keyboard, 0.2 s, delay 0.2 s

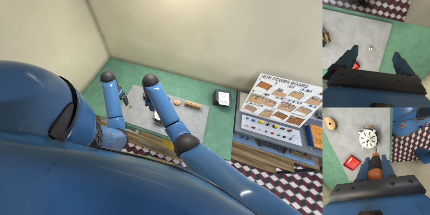R -49 688 397, 0 100 0, -25 0 -97, 30. L -277 747 473, 0 100 0, -94 0 33, 94. Base. Head 25 60. Camera 912, 0 87 50, 100 0 0

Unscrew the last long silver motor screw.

R> d1 q25 x6
